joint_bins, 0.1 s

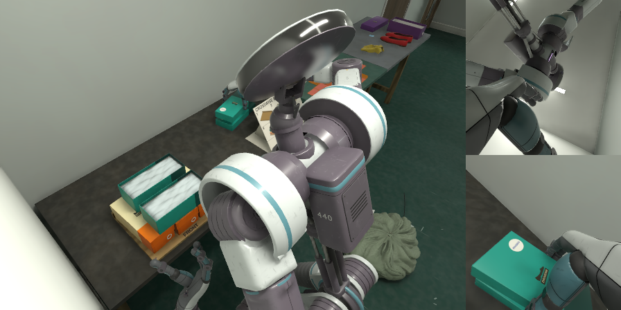R joints 88 67 -79 76 88 -37 -9, 795 -555 98, 0 0 -100, 97 26 0, 104, tips 25 -1 155, 30 124 154, 5 123 155. L joints -25 14 11 123 4 101 -38, 215 306 305, 56 15 82, 60 61 -52, 119, tips 21 14 152, 30 -130 154, 6 -130 154. Torso joints 457. Base. Camera -184 508 1100, 49 -52 -70, -73 -69 0

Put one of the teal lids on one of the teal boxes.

128 128 128 129 128 128 129 191 128 128 128 128 128 128 128 128 128 128 128 128 128 128 128 128 255 128 128 128 128 128 128 128 128 128 128 128 128 128
